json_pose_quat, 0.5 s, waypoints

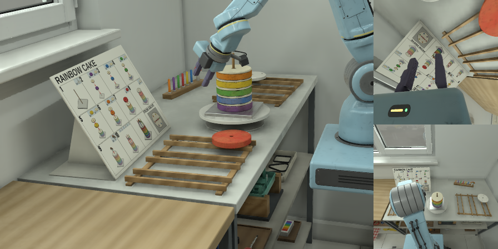R 495 111 182, 49 -18 -85, -70 50 -51, 37. Base. Camera -19 1576 570, 35 -88 -31, -94 -35 -5
{"arm": {"position": [0.495, 0.111, 0.182], "rotation": [0.181, -0.459, 0.846, -0.202], "gripper": 0.037}, "base": [0.000, 0.000, 0.000]}

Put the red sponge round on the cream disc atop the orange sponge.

{"arm": {"position": [0.445, 0.215, 0.107], "rotation": [0.039, -0.245, 0.911, -0.330]}}
